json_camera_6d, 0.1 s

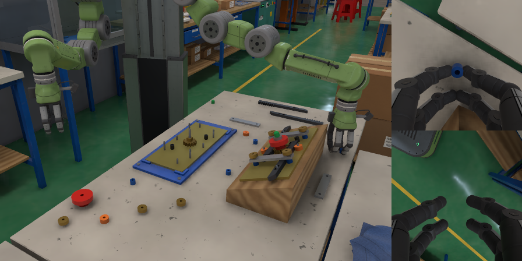R -448 -13 1099, -1 89 45, 32 43 -84, 26, tips 18 -21 146, 18 21 147, -18 21 147, -18 -21 147. L 477 63 1168, 0 89 45, -4 45 -89, 10, tips 18 13 146, 18 -12 146, -18 -6 143, -18 6 143. Base. Camera 598, 0 -89 -45
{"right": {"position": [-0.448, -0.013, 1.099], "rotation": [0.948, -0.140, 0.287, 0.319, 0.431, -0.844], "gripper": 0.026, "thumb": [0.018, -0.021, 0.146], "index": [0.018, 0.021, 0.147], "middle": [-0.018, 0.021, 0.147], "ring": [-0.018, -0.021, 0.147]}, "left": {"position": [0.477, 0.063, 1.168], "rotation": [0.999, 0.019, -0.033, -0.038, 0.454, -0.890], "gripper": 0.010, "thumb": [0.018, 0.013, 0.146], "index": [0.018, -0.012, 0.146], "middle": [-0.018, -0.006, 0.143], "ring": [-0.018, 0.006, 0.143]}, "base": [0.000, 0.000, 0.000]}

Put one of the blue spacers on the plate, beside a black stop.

{"right": {"position": [-0.448, -0.013, 1.099], "rotation": [0.948, -0.140, 0.287, 0.319, 0.430, -0.844], "gripper": 0.026, "thumb": [0.018, -0.021, 0.146], "index": [0.018, 0.021, 0.147], "middle": [-0.018, 0.021, 0.147], "ring": [-0.018, -0.021, 0.147]}, "left": {"position": [0.477, 0.061, 1.168], "rotation": [0.999, 0.019, -0.033, -0.038, 0.453, -0.890], "gripper": 0.001, "thumb": [0.018, 0.002, 0.141], "index": [0.018, 0.004, 0.139], "middle": [-0.018, 0.004, 0.139], "ring": [-0.018, -0.004, 0.139]}, "base": [0.000, 0.000, -0.001]}
